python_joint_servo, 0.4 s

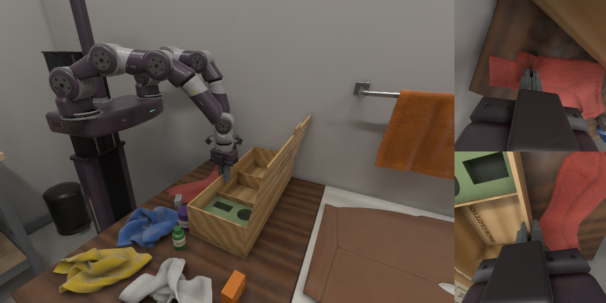R joints -17 63 20 58 0 39 116, 541 -41 91, 0 0 -100, -99 17 0, 10. L joints -3 62 21 80 1 16 15, 475 170 32, 1 -1 -100, 23 -97 1, 4. Torso joints 825. Base. Camera 797 -722 532, -31 86 -41, 94 34 -1
right.servo_j([-0.296, 1.102, 0.352, 1.008, 0.005, 0.674, 2.033])
right.gripper.move(0.010)
left.servo_j([-0.044, 1.087, 0.364, 1.405, 0.017, 0.276, 0.264])
left.gripper.move(0.004)
torso.move(0.825)
base.move(0.000, 0.000, 0.000)

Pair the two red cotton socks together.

right.servo_j([-0.295, 1.078, 0.355, 1.024, 0.004, 0.675, 2.029])
right.gripper.move(0.000)
left.servo_j([-0.045, 1.083, 0.366, 1.409, 0.015, 0.272, 0.267])
left.gripper.move(0.000)
